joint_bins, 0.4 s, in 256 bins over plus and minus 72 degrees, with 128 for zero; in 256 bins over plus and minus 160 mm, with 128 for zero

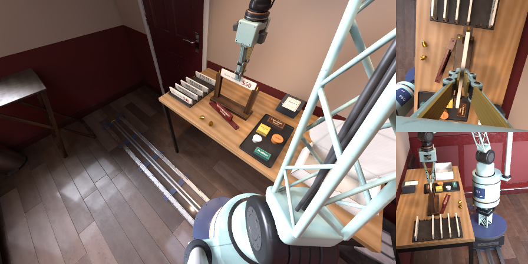R joints 9 20 108 1 51 -51, 690 -98 1080, 2 1 -100, 66 -75 0, 9. Torso joints 55. Base. Camera 53 201 1475, 59 -7 -81, -12 -99 0

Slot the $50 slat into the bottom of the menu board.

127 133 132 126 120 130 0 128 128 128 128
